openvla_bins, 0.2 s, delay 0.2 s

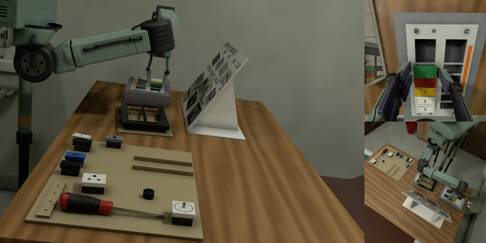R -100 -167 1760, -14 95 29, -99 -12 -7, 51. Base. Camera 454, 14 -95 -29

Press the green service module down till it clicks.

128 128 128 128 128 128 107 128 128 128
